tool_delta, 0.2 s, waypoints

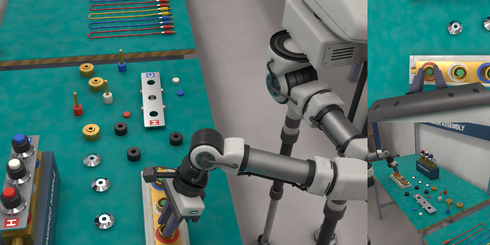R -38 882 638, -37 92 -13, -33 0 94, 24. Base. Camera 959, 0 67 74, 100 0 0

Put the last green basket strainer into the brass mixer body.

R503502495500500500509 B500500500
